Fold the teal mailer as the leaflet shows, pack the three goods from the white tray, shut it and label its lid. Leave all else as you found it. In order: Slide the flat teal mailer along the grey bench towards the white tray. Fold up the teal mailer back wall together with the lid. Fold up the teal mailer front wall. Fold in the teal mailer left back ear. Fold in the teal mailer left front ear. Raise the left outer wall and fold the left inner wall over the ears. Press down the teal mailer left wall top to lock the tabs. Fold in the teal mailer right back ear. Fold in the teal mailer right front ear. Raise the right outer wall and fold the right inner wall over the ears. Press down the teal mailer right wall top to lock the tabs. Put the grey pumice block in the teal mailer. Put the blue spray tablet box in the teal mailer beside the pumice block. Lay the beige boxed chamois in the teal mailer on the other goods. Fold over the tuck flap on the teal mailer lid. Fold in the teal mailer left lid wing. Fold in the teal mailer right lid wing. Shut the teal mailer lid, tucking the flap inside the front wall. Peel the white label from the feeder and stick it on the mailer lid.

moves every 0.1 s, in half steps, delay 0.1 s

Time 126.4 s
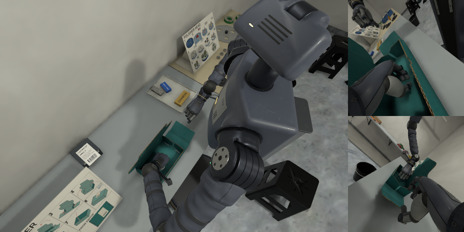C559 R540738390472592474452463421029t516517607i516578607m506544574r490540567l479539560e603650463 L499767328493600505445500417011t518461622i521437624m504432625r487433621l472430609e506678243

R536538581480500500500 Lt497512502i501479503
R517524546 Lt497509502i501478503m501498501
Lt497510502
Lt497511502i501476503
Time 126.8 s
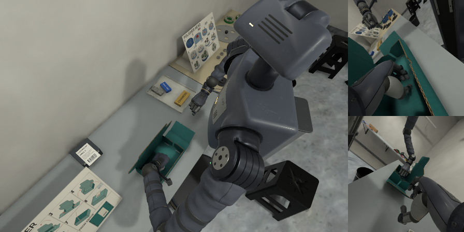C559 R547744403471589464452454425030t516516607i516578607m506544574r490540567l479539560e607647462 L499767328493600505445500417018t517467623i521437624m504432625r487433621l472430609e507678243

R497500497 Lt497512502
Lt497512502i501475503
Lt497515502i501474503m500497501r500498500l501498500
L506504494t497525501i501463500m500488500r500489500l501490500
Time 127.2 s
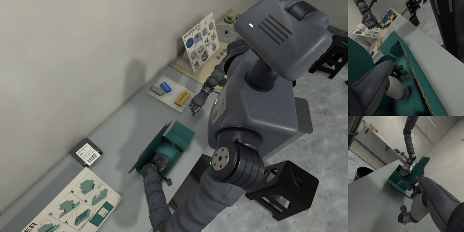C559 R547744402471589465452455425030t516516607i516578607m506544574r490540567l479539560e607647462 L499767328493600505445500417022t516470623i521436624m504431626r487433621l472430609e507678243

L503474491t498535499i502452496m500482500r501486501l500482500
L497440492t501528498i502451488m500474498r501478501l500480498
L490410487497500503500t502513499i500491498m500482499r500482500l500485497
L485412475494502503500t501502501i499511504r500486499
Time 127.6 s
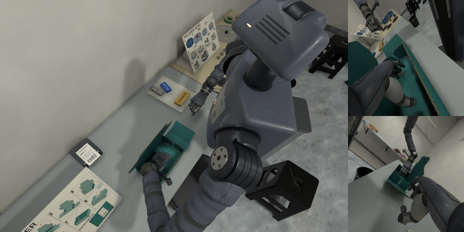C559 R547744402471589465452455425030t516516607i516578607m506544574r490540567l479539560e607647463 L499758326493600503444499417092t514504623i523385619m504409625r488414622l472410609e506675239

L477428464t501497501i499520507m500498500
L466454451496502502500l500498499
L458476443i499505501
L459506444499500501500r500499500l500499500
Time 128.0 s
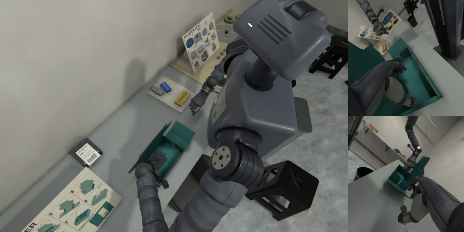C559 R547744402471589465452455425030t516516607i516578607m506544574r490540567l479539560e607647462 L493744317491600500443495418084t515502624i521403625m504404625r488404621l472405607e504666231

L466532451499500501500
L479560466i500501500
L490580485l500499500
L497584497
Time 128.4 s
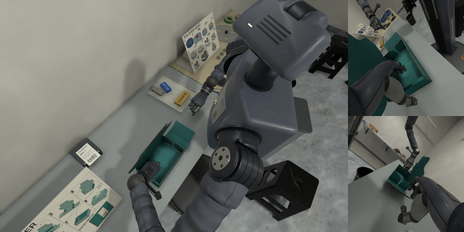C559 R547744402471589465452455425030t516516607i516578607m506544574r490540567l479539560e607647462 L487753308491600500443494418084t515502624i521404625m504404625r488404621l472404607e505664229

L501576501e498534531
L503560503
L501544501
L501528499i500499500
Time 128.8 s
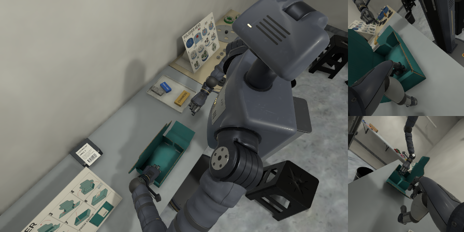C559 R547743402471589465452455425030t516516607i516578607m506544574r490540567l479539560e607647463 L487766309491600500443495418083t515502624i522406625m504404625r488403621l473404607e505671235

L503528497
Li500498500
Li500497500
L501526499i500496500
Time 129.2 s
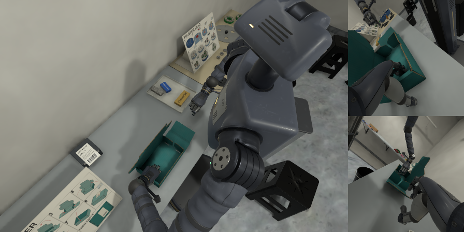C559 R547744402471589465452455425030t516516607i516578607m506544574r490540567l479539560e607647462 L487767309493600503443499418082t515502624i521407625m504404625r488403621l473404607e506672235

L509526508
L516526524i499495500
L525526538
L531528546i499484499
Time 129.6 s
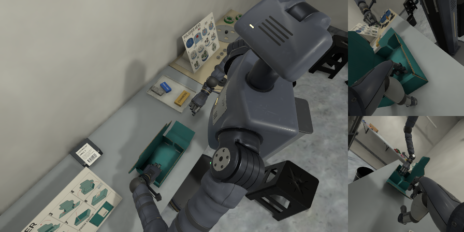C559 R547744402471589465452455425030t516516607i516578607m506544574r490540567l479539560e607647462 L489766312493600503443499418077t515502624i521418626m504404625r488403621l473404607e506672236

L534528552i499478498
L536528552i500474497
L536530549i500471496
L533528543i501468495
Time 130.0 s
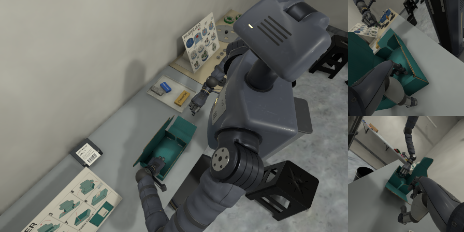C559 R547744402471589465452455425030t516516607i516578607m506544574r490540567l479539560e607647462 L494766322493600503443498418077t515503624i520419626m504404625r488403621l473404607e505675240

L526528531i501466493
Li502465492
Li503474491
Li501506502
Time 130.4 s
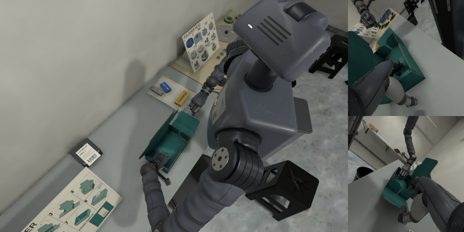C559 R547744402471589465452455425030t516516607i516578607m506544574r490540567l479539560e607647463 L498767328492600503443498418091t515502624i521386620m504408622r488403621l473404607e505678244

R499500499 L503520491i500518505m500495503
R484502476503508494500 Li499519506m500495504
R464506448510518487500 Li500512503m500494504
R453508433514524483500 Li500513503m500491504
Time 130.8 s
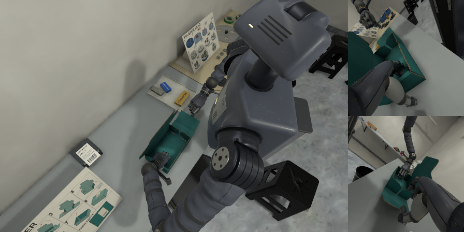C559 R545744399473590467448457426030t516516607i516578607m506544574r490540567l479539560e608648462 L498767328492600503443498418085t515502624i521395623m504410623r488403621l473404607e506678244

R453510430515526481500 Li500513503m500489504
R456518430514526483500 L500524489i500514503m500487504
R459526433514526483500 Li500513502m500486503
R463534440512522484500 L498526490i500513502m500485503
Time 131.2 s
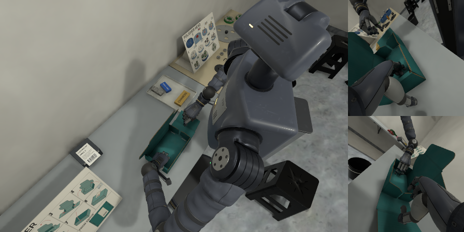C559 R536748385480596481430473434030t516516607i516578607m506544574r490540567l479539560e606658457 L498767328492600504443499418082t515502624i521401625m504410625r488403621l473404607e506678244

R465540447511518488500 Lm500484502
R462542456511512488500 L500528492i500511501m500483501
R458536460510506487500 Li500511501m500482501
R455526457512500481500 Lm500481501
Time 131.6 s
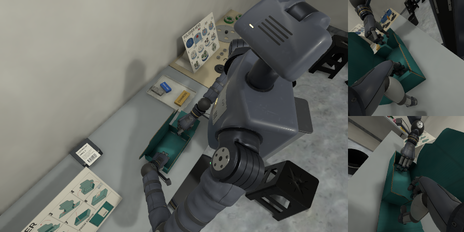C559 R529756374488599492420485441030t516516607i516578607m506544574r490540567l479539560e601674447 L498767328492600504444499417081t515502624i521404625m504409625r488403621l473404607e506678243

R456518450516496477500 L500530492m500480500
R470512444519488477500 Lm500479500
R487508441517480480500 Lm500479499
R500506445514478483500 Li500508501m499479499
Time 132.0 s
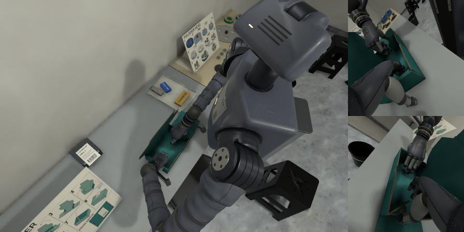C559 R522760363503600504423505436030t516516607i516578607m506544574r490540567l479539560e586685440 L498767327492600505444499417081t515502624i521406625m505407626r488403621l473404607e506678243

R507504452512482487500 L504532496i500507501m499481499
R508502469507488493500 Li501505501m499497499
R503502486 Li501502501m500512500
Li501500501m500515500
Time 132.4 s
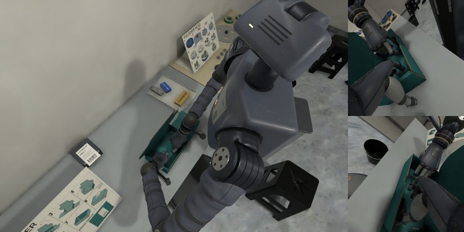C559 R524760355510599512432515428030t516516607i516578607m506544574r490540567l479539560e576691433 L498767328493600505443500418088t515502624i520410625m504389625r488403621l473404607e506678244

R497500500 Li501499501m500512500
L500532489i501498501
R502478518494498506500 Li502497501
R505450541488492516500 Li502496501
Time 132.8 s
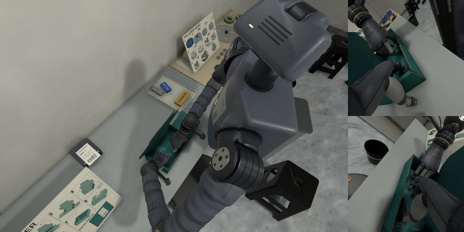C559 R524760355510599511432515428030t516516607i516578607m506544574r490540567l479539560e576691433 L498767328494600505443500418081t515502624i520409626m504403625r488403621l473404607e506678244

R515444562482490522500 Li502496501
R526456574479490524500 Li502496500
R536472584479488524500 Li502495500
R542482590481488523500
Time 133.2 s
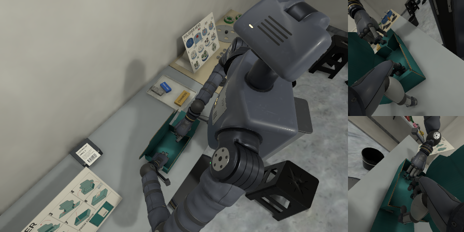C559 R528749367493600498437494423030t516516607i516578607m506544574r490540567l479539560e584679449 L498767328494600505443500418082t515502624i520408626m504403625r488403621l473404607e506678244

R546490591481490523500 Li503494499
R547494592482490522500 Li503493499
R550502589483490520500
R547508587485490519500 Li502493499
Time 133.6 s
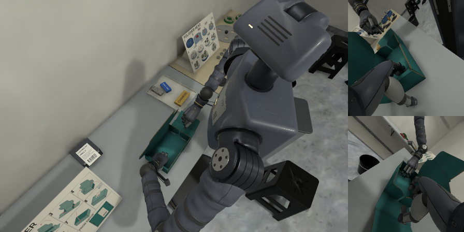C559 R537747386477596484446474420030t516516607i516578607m506544574r490540567l479539560e597659461 L498767327493600505443500418083t515502624i521407626m504403625r488403621l473404607e505678244

R544522581488492516500
R536536573490494513500 Li502492498
R524532548493498507500
R508516521 Li503492498
